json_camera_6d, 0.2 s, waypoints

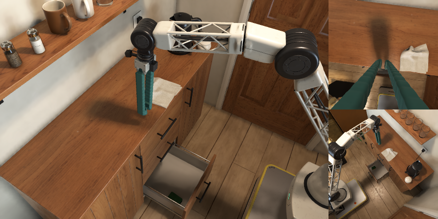R -94 -11 1284, -6 64 77, 51 -64 58, 15. Camera 1822, 3 -65 -76
{"arm": {"position": [-0.094, -0.011, 1.284], "rotation": [-0.861, -0.424, 0.283, 0.505, -0.642, 0.577], "gripper": 0.015}}

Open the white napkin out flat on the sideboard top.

{"arm": {"position": [-0.086, -0.058, 1.309], "rotation": [-0.858, -0.446, 0.256, 0.505, -0.638, 0.582], "gripper": 0.015}}
